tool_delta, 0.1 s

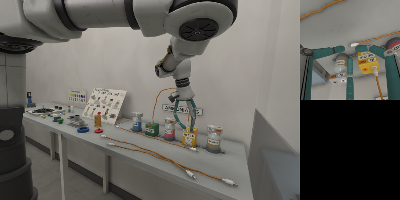R 194 212 637, 25 96 15, -15 -11 98, 29, tips 0 -21 199, 18 11 200, -18 11 200. Base. Camera 358, 0 14 99, 100 -3 0

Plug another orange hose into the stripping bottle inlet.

R528458496532496475499t500501500i500500500m500500500 B500500500
